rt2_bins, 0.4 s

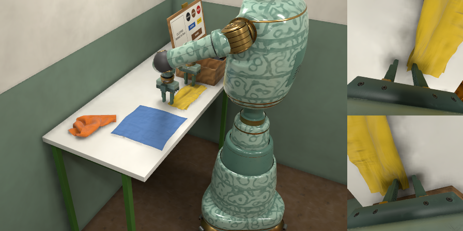R 414 -133 16, -1 0 -100, 100 -8 -1, 36. L 431 88 16, 0 -1 -100, -100 7 0, 36. Base. Camera -387 1530 1075, 39 -72 -57, -88 -48 0

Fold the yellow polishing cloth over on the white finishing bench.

0 130 128 128 128 128 128 172 130 127 128 129 128 128 171 128 128 128
